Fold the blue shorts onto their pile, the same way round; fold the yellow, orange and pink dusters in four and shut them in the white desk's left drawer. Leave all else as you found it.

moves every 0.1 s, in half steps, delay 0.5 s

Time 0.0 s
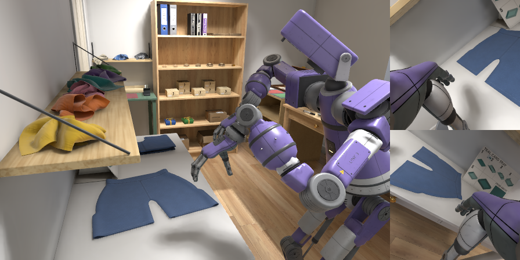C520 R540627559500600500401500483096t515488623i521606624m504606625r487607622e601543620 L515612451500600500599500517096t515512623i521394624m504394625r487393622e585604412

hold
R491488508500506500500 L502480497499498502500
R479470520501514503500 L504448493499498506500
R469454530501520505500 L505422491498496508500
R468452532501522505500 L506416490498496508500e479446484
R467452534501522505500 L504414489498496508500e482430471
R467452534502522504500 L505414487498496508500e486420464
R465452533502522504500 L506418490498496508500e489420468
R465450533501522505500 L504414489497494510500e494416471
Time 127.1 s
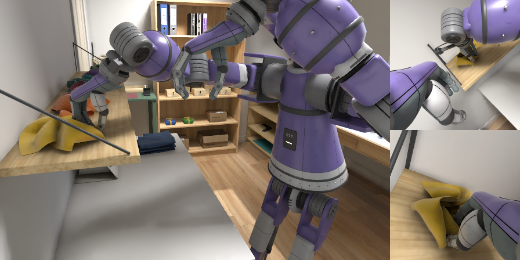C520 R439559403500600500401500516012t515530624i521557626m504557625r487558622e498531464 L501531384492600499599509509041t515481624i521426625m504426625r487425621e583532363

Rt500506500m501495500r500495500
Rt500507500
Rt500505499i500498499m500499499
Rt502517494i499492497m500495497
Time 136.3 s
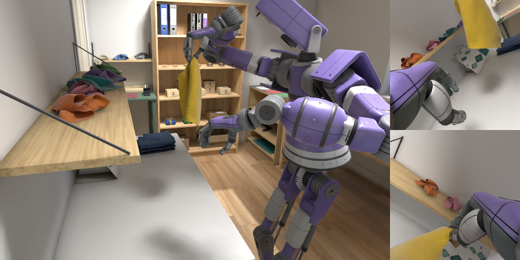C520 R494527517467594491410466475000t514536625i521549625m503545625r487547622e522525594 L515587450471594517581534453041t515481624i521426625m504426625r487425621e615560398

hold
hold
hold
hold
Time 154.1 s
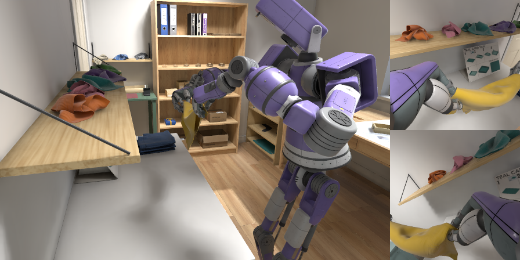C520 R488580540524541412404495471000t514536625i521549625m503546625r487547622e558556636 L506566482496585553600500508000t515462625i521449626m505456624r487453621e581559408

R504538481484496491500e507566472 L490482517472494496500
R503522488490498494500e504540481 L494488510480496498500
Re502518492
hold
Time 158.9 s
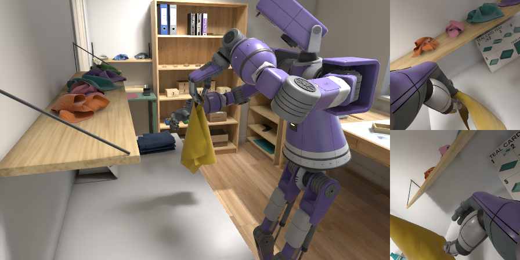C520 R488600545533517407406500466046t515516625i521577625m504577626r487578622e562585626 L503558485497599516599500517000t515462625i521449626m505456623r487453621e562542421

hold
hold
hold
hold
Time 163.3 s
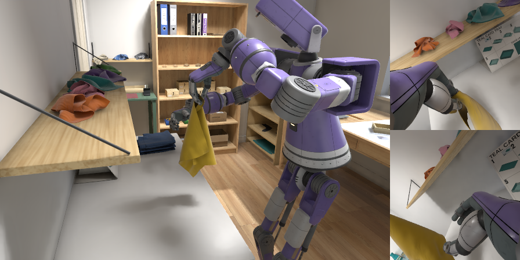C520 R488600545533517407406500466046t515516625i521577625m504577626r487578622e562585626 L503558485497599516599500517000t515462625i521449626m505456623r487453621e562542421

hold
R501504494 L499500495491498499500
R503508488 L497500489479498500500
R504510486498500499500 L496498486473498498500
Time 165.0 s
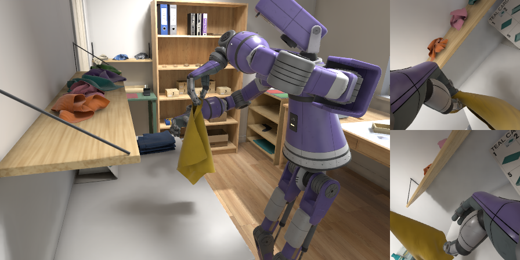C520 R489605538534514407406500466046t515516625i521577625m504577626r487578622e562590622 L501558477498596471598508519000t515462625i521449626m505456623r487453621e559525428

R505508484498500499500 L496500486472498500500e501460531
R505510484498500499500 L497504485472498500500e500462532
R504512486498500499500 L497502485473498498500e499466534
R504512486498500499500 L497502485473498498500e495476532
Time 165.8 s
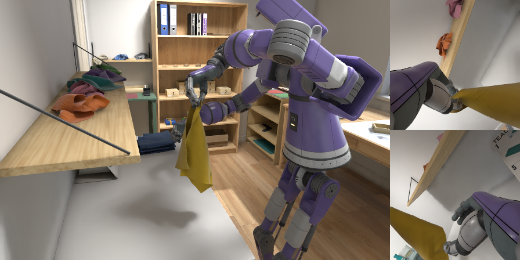C520 R491609532534511407406500466046t515516625i521577625m504577626r487578622e563594618 L500559469499577437597515517000t516462625i521449626m505456623r487453621e559508438

L499502490484500500500
hold
R500500500
L500500500
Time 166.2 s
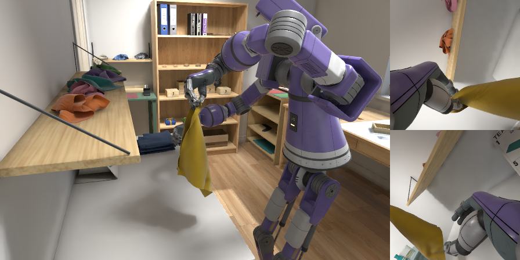C520 R491612529534510406406500466046t515516625i521577625m504577626r487578622e563596616 L500559465501564423597518515000t516462625i521449626m505456623r487453621e559503446

hold
hold
hold
hold
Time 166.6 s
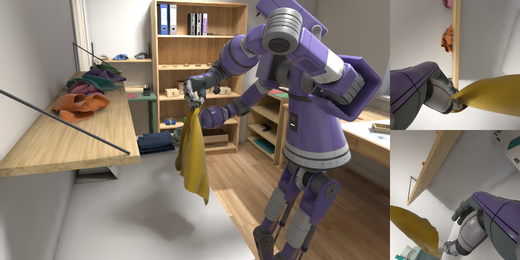C520 R492613527534509406406501466046t515516625i521577625m504577626r487578622e563598615 L499559463501554416597519514000t516462625i521449626m505456623r487453621e558502449

hold
hold
hold
hold
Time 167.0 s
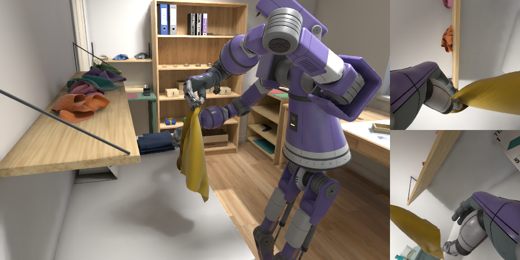C520 R492613527534509406406501466046t515516625i521577625m504577626r487578622e563598615 L499559463501554416597519514000t516462625i521448626m505456623r487453621e558502449

hold
hold
hold
hold
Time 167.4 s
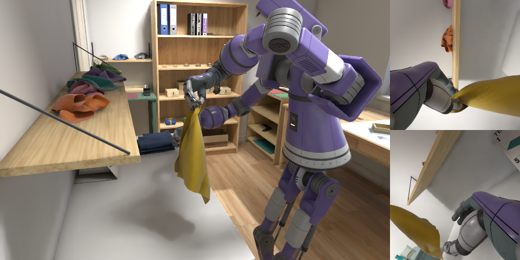C520 R492613527534509406406501466046t515516625i521577625m504577626r487578622e563598615 L499559463501554416597519514000t516461625i521448626m505456623r487453621e558502449

hold
hold
hold
hold
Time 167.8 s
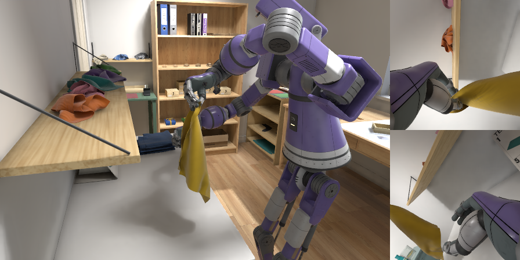C520 R492613527534509406406501466046t515516625i521577625m504577626r487578622e563598615 L499559463501554416597519514000t516461625i521448626m505456623r487453621e558502449

hold
hold
hold
hold
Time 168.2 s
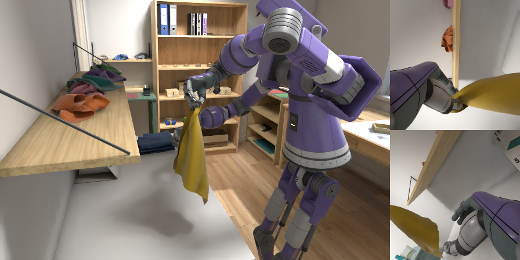C520 R492613527534509406406501466046t515516625i521577625m504577626r487578622e563598615 L499559463501554416597519514000t516461625i521448626m505456623r487453621e558502449

hold
hold
hold
hold
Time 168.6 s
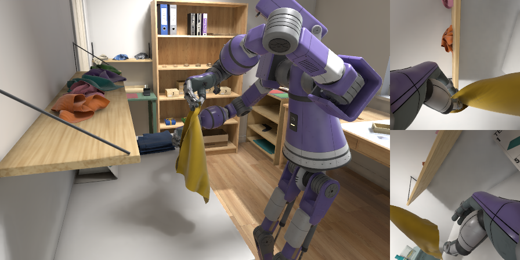C520 R492613527534509406406501466046t515516625i521577625m504577626r487578622e563598615 L499559463501554416597519514000t516461625i521448626m505456623r487453621e558502449

hold
hold
hold
hold
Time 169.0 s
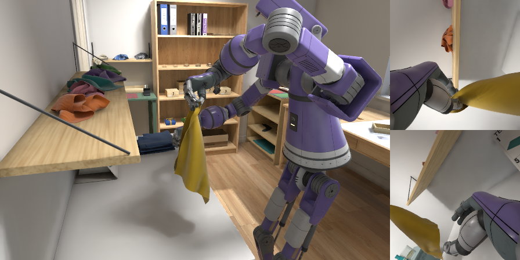C520 R492613527534509406406501466046t515516625i521577625m504577626r487578622e563598615 L499559463501554416597519514000t516461625i521448626m505456623r487453621e558502449

hold
hold
hold
hold
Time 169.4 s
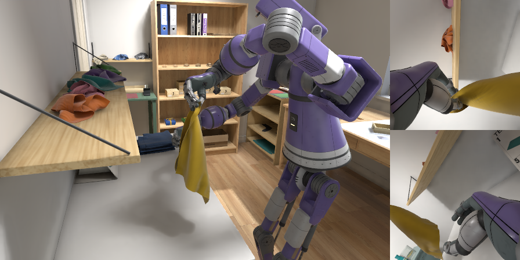C520 R492613527534509406406501466046t515516625i521577625m504577626r487578622e563598615 L499559463501554416597519514000t516461625i521448626m505456623r487453621e558502449

hold
hold
hold
hold
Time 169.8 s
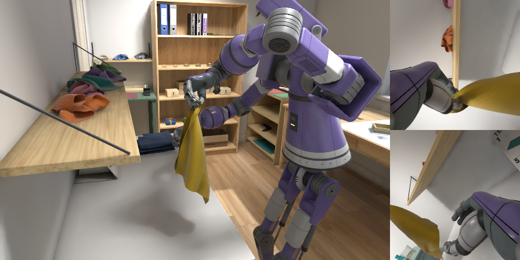C520 R492613527534509406406501466046t515516625i521577625m504577626r487578622e563598615 L499559463501554416597519514000t516461625i521448626m505456623r487453621e558502449

L502500504500508500500
L503500506500518500500
L504500509498524499500
L504500509499524497500
L502500508501524498500
L502500508501524498500
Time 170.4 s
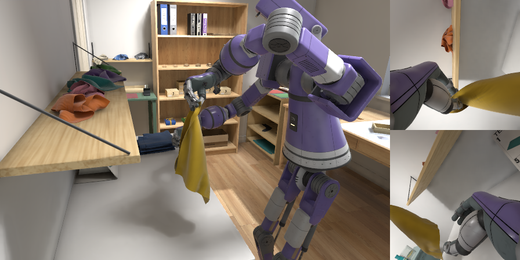C520 R492613527534509406406501466046t515516625i521577625m504577626r487578622e563598615 L499559463501554416597519513000t516461625i521448626m505456623r487453621e558502449

L503500506500524500500
L505500507500524500500
L505500507501524498500e522490478
L502500508499526497500
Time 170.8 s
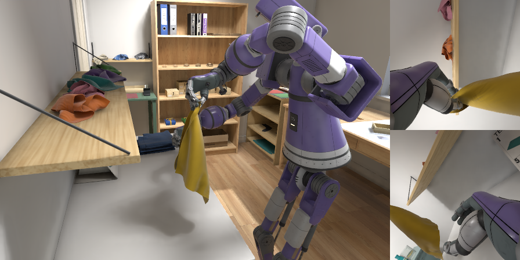C520 R492613527534509406406501466046t515516625i521577625m504577626r487578622e563598615 L500559464489554416598518499000t516461625i521448626m505456623r487453621e560501446

L502500508500524500500
L503502506500524500500
L503500506501524498500
L503500506501524498500
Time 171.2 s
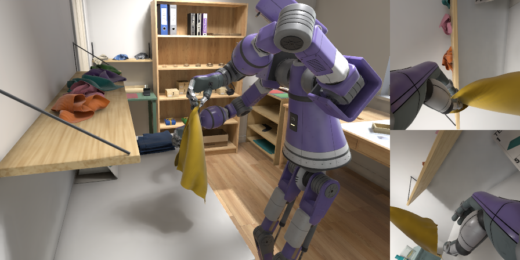C520 R492613527534509406406501466046t515516625i521577625m504577626r487578622e563598615 L500559466474554420596518481000t516461625i521448626m505456623r487453621e565500439

L503500506500524500500
L503500506500524500500
L503500506499524497500
L501498505499524497500e527502474
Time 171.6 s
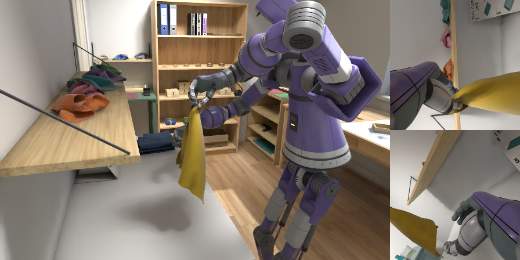C520 R492613527534509406406501466046t515516625i521577625m504577626r487578622e563598615 L500559468462554425593517466000t516461625i521448626m505456623r487453621e568499435

L501500505500524500500
L503500506500524500500
L503502506501524498500
L501500505501524498500
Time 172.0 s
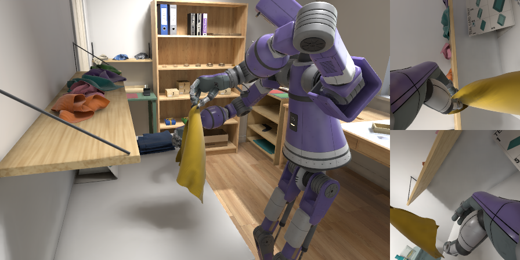C520 R492613527534509406406501466046t515516625i521577625m504577626r487578622e563598615 L500559470449555433584517449000t516461625i521448626m505456623r487453621e573501428

L501500505500524500500
L501500505500524500500
L501500505500524500500e526508478
L501500505501524498500
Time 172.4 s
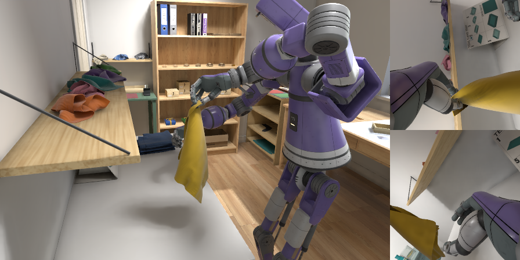C520 R492613527534509406406501466046t515516625i521577625m504577626r487578622e563597615 L500559471440555441576516437000t516461625i521448626m505456623r487453621e577502423

L501498505501524498500e526516476
L501500505501524498500e521532471
L501500503500516500500
hold
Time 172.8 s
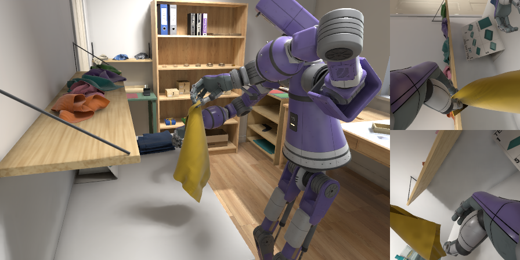C520 R492613527534509406406501466046t515516625i521577625m504577626r487578622e563597615 L500559473431555454563515424000t516461625i521448626m505456623r487453621e584505416

hold
hold
hold
hold
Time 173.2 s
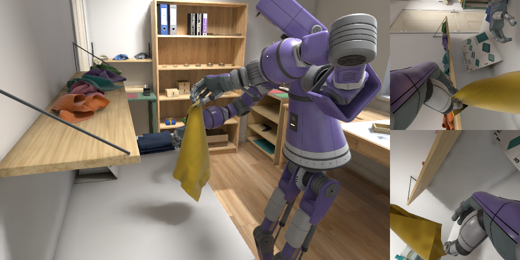C520 R492613527534509406406501466046t515516625i521577625m504577626r487578622e563598615 L500559475425556465551515415000t516461625i521448626m505456623r487453621e587508412

hold
hold
hold
hold
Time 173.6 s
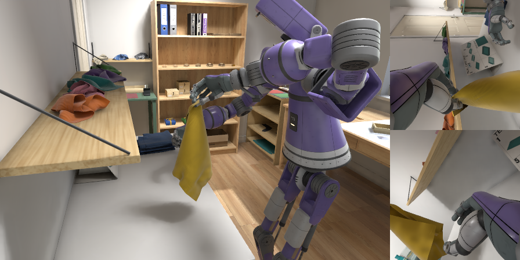C520 R492613527534509406406501466046t515516625i521577625m504577626r487578622e563597615 L500559475424556467549515414000t516461625i521448626m505456623r487453621e588509411

hold
hold
hold
hold
